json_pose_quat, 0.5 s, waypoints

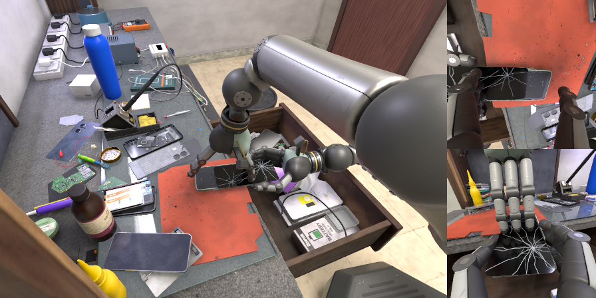R 378 508 6, 1 100 -9, 100 -1 0, 73, tips 0 -45 145, 23 38 147, 0 46 147, -23 38 146. L 372 600 40, 1 15 -99, 0 99 15, 126, tips 0 75 145, 23 -74 147, 0 -74 146, -23 -74 146. Camera -27 682 514, 70 -15 -70, -19 -98 2
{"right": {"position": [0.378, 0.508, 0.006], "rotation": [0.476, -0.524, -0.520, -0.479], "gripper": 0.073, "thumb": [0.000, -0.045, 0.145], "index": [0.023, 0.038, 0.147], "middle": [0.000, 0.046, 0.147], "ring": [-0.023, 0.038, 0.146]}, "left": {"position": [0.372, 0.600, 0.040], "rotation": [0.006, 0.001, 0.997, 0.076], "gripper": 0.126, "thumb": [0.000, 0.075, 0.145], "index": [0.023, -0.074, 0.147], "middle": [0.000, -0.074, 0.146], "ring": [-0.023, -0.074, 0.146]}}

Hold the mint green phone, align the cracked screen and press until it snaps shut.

{"right": {"position": [0.378, 0.509, 0.006], "gripper": 0.058, "thumb": [0.000, -0.043, 0.145], "index": [0.023, 0.037, 0.147], "middle": [0.000, 0.043, 0.147], "ring": [-0.023, 0.037, 0.146]}, "left": {"position": [0.372, 0.607, 0.035], "rotation": [0.009, 0.003, 0.997, 0.076], "thumb": [0.000, 0.076, 0.145], "index": [0.023, -0.074, 0.146], "middle": [0.000, -0.074, 0.147]}}
